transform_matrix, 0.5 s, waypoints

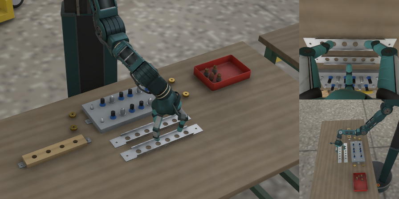R 507 262 67, -1 0 -100, -5 -100 0, 88, tips 0 -52 152, 45 26 153, -45 26 153. Base. Camera 1784 60 1229, -77 9 -63, 8 100 4
matrix: 0.999 -0.054 -0.009 0.507 -0.054 -0.999 0.003 0.262 -0.010 -0.002 -1.000 0.067; gripper: 0.088; thumb: 0.000 -0.052 0.152; index: 0.045 0.026 0.153; middle: -0.045 0.026 0.153
base: 0.000 0.000 0.000

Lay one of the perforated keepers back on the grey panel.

matrix: 0.999 -0.054 -0.003 0.517 -0.054 -0.999 0.005 0.265 -0.003 -0.004 -1.000 0.018
